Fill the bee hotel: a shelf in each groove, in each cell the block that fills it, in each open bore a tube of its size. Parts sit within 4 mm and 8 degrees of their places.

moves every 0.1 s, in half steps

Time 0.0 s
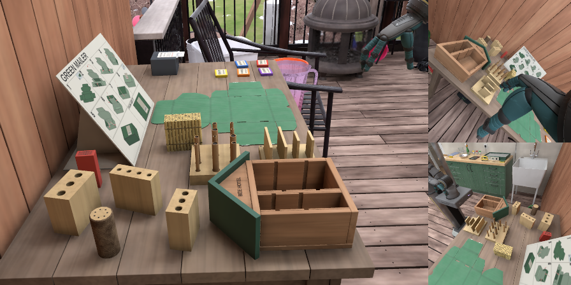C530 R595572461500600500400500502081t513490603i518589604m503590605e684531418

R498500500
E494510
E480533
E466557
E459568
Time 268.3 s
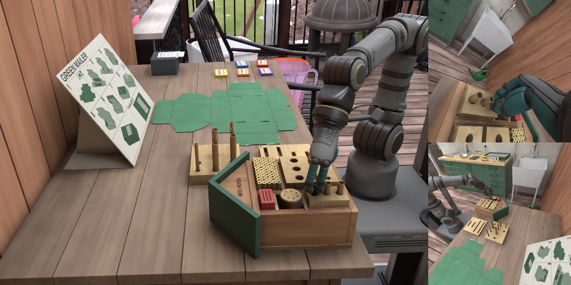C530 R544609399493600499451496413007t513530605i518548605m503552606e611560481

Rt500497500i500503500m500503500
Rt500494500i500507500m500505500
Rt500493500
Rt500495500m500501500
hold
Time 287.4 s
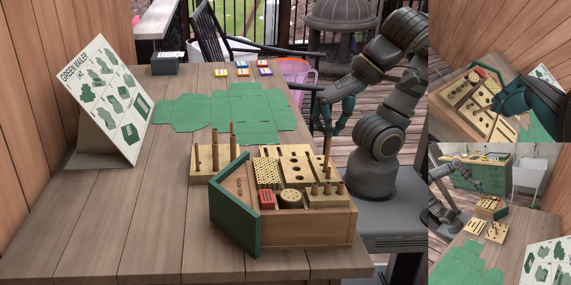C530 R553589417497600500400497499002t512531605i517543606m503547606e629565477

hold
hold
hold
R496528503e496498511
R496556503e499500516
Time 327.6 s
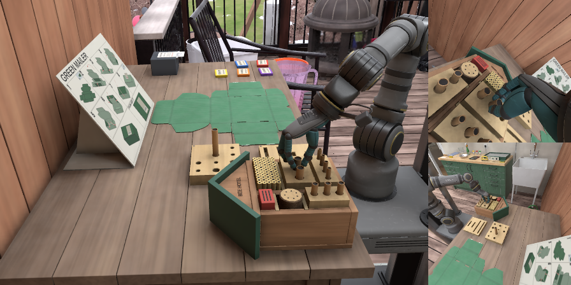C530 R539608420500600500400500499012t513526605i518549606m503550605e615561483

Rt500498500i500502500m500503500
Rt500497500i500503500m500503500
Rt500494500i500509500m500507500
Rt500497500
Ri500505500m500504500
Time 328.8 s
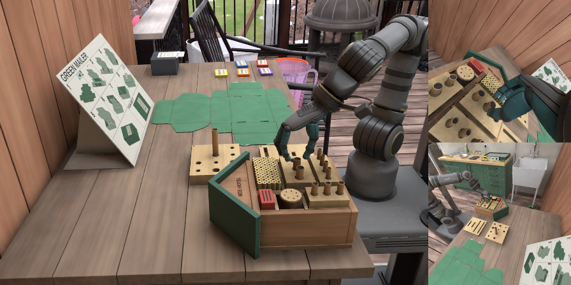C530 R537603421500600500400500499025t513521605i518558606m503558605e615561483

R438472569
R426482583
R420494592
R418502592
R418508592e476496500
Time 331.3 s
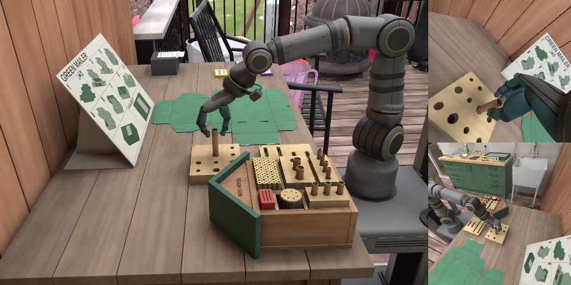C530 R496615469500600501400500499025t513521605i518558606m503558605e599559478

Rt500506500i500493500m500494500
Rt500506500i500493500
Rt500506500i500493500m500494500
Rt500506500i500493500m500494500
Rt500506500i500493500m500494500
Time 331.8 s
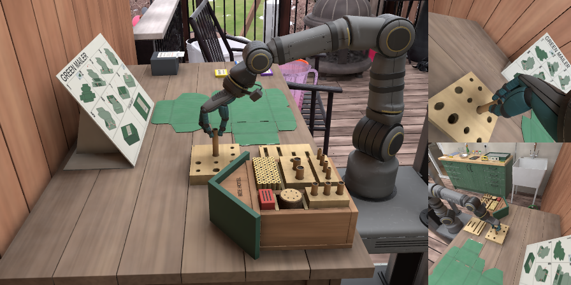C530 R496615469500600501400500499009t513528605i518548607m503550606e599559478

Rt500503499i499496499m500499499
Ri499498498
hold
hold
hold
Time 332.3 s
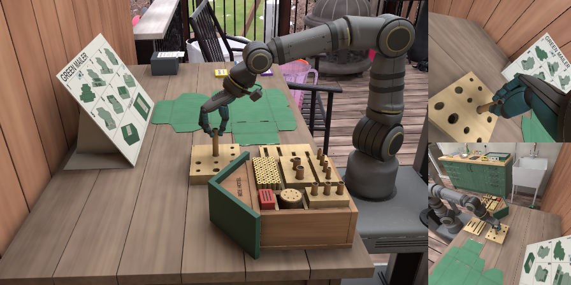C530 R496615469500600501400500499009t512527605i518548606m503551605e599559478

hold
hold
hold
R498472500
R500444500
R505424495
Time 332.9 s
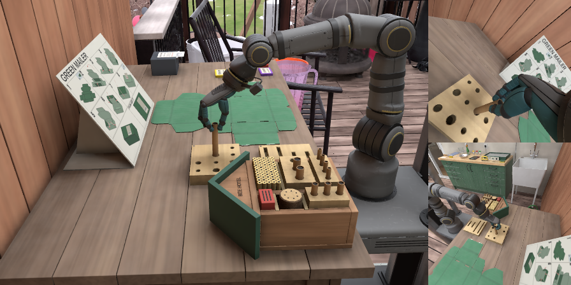C530 R496609468500600501400500499009t513528605i518548605m503551605e600559478

R514422488
R535426468
R558432446
R576442431
R585452423500500500500
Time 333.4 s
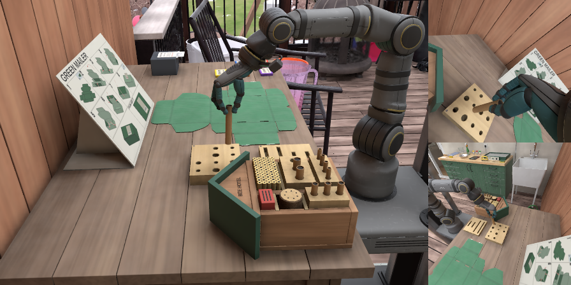C530 R507594459500600501400500499009t513528605i518548605m503551605e606560481

R586460419
R588464417
R588468417498502500500
R588472417
R588480417e516504514
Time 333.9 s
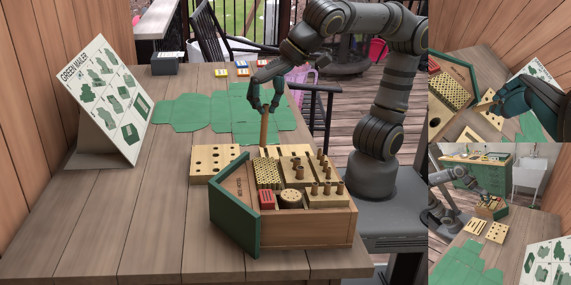C530 R524587442499600500400499500009t513528605i518548605m503551605e615561485

R586486421
R570498434
R551506453
R528508473
hold
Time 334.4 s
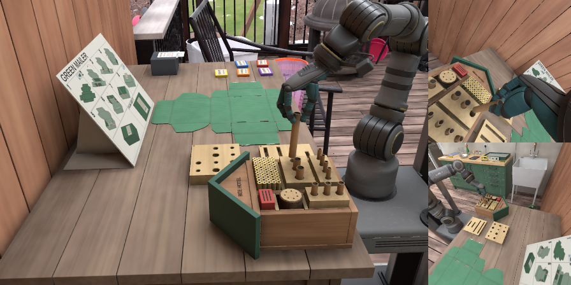C530 R539587428499600500400499500009t513528605i518548605m503551605e617562486

hold
hold
hold
R496498501506500497500
R495498497511500492500
R497506496513500492500
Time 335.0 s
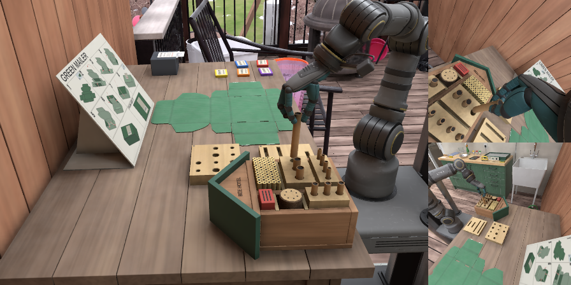C530 R539587428501600503400501500009t513528605i518548605m503551605e616561485

R497514496511500494500
R498520500
R498520500
hold
hold
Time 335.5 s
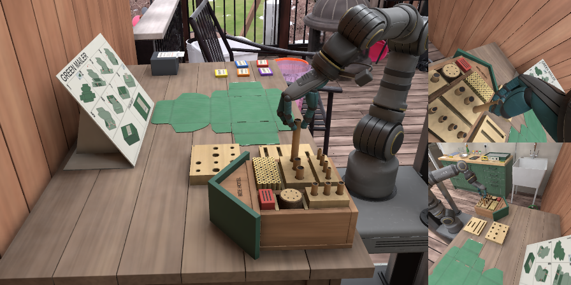C530 R539590428503600508400503500009t513528605i518548605m503551605e614561484

hold
hold
R498528502
R498556502
R498578500500500498500
R498582500
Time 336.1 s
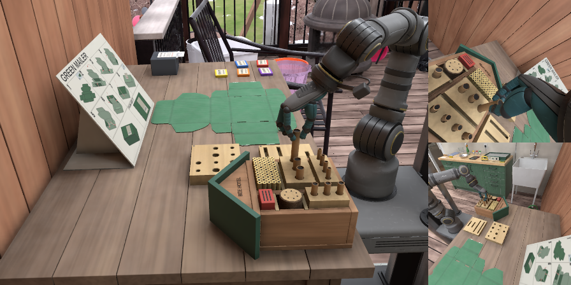C530 R539598428504600508400504500009t513528605i518548605m503551605e615561484

R498570502498500498500
R500550502
R500526502t500501500i500499500
Rt500499500i500501500m500501500
Rt500498500i500501500
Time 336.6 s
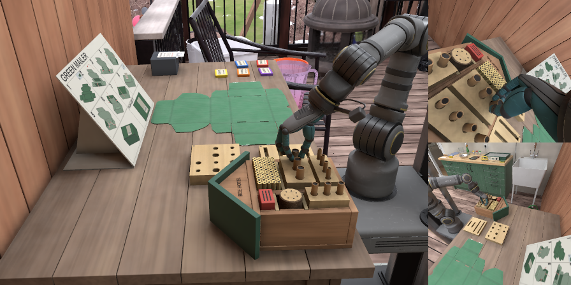C530 R539608428504600507400504500010t512527605i518548606m503551605e616561485

Rt500498500i500502500m500502500
Rt500497500i500503500m500503500
Rt500495500i500507500m500506500
Rt500494500i500508500m500506500
Rt500496500m500503500
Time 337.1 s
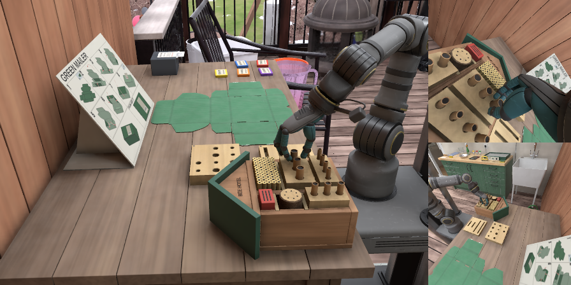C530 R539608428504600507400504500022t512522605i518555606m503558605e616561485

hold
hold
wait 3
R498478502t501500500
R503454504i500501500m501501500
R509426509t500494500i500506500m501506500
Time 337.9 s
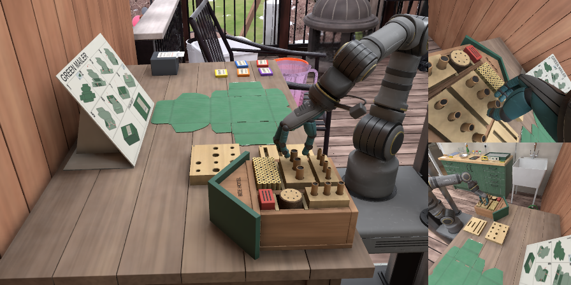C530 R539605428504600507400504500026t513520605i518559606m503559605e617561485

R518408513t500488500i500512500m500512500
R523400517t500484500i500516500m500516500
R525402518t500482500i500517500m500517500
R523420515t500483499i500513500m500516500
R516442512i500510499
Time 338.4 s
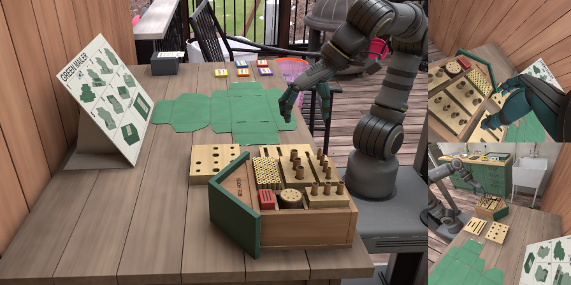C530 R544585431504600506400504500070t512498605i518580606m504580606e618562486

R509468507
R503486504
hold
hold
hold
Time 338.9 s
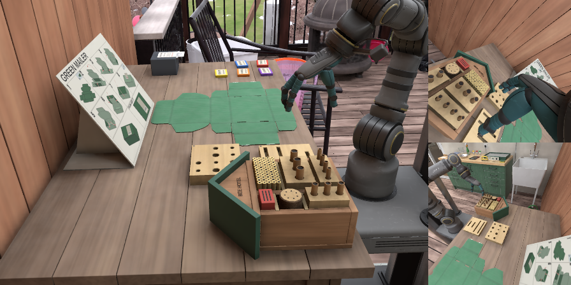C530 R545581431504600507400504500080t512493604i518585605m503585606e618562486

hold
hold
hold
hold
hold
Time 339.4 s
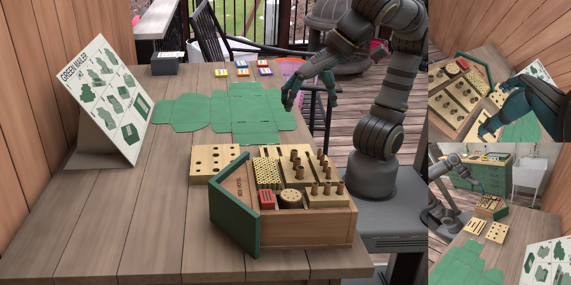C530 R545581431504600507400504500080t512493604i518585605m503585606e618562486

done
